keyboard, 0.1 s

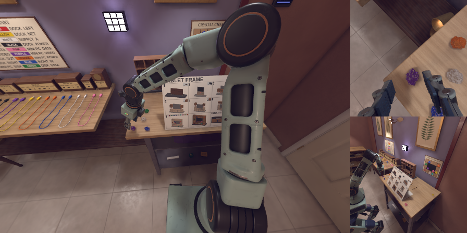R -243 508 409, -34 93 14, 38 0 92, 51. Base. Camera 586, 0 74 67, 100 0 0

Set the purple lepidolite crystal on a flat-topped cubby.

> a1 f12 w2
